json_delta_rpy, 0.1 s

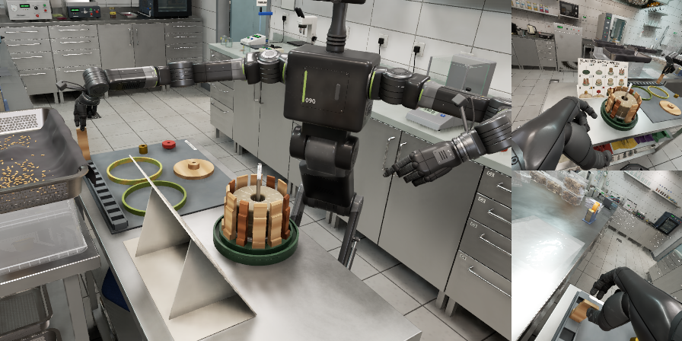R 393 -792 168, 12 -13 -98, -55 -84 4, 22, tips 15 28 125, 24 65 125, 6 65 125, -10 40 66, -22 39 59. L 431 316 293, -35 -62 -71, -87 49 0, 43, tips 15 -7 124, 15 -86 125, 6 -44 74, -10 -40 66, -22 -39 59. Base. Camera 1432 389 741, -81 -37 -45, -44 90 5

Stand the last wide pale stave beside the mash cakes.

{"right": {"position": {"x": 0.0, "y": -0.1, "z": -5.1}}, "left": {"grip": 0.44}}
